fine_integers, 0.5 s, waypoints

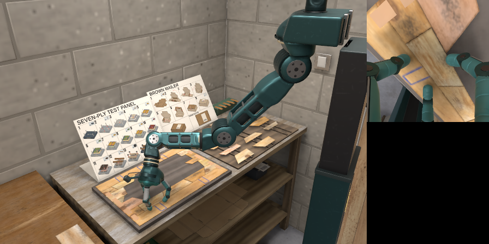R 468 320 39, -6 2 -100, 25 -97 -4, 64, tips 0 -40 152, 35 20 152, -35 20 152. Base. Camera -193 1074 867, 50 -75 -44, -84 -55 -3
46830,32013,3925,-30881,-3865,893,6428,0,-4014,15228,3540,2044,15223,-3491,2016,15242,0,0,0

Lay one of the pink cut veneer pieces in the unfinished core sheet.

47007,31948,8115,-30875,-3862,898,6392,0,-4037,15232,3451,1962,15235,-3441,2025,15265,-2,0,-1
